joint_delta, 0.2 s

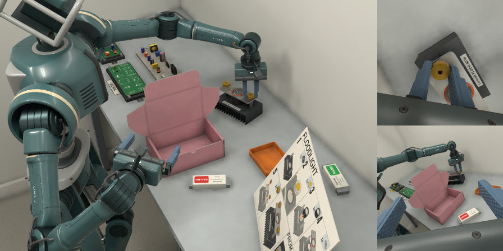R joints 6 46 34 114 -50 90 -36, 349 -296 393, 23 97 -12, 96 -25 -12, 110. L joints 75 38 -81 55 -99 83 -70, 591 334 104, 0 -2 -100, -100 -6 0, 26. Torso joints 489. Base. Camera 576 -1331 1267, -10 78 -61, 99 8 -7

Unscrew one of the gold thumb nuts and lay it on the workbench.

R500500499500500500500500 L498498506496496504665474 B500500500
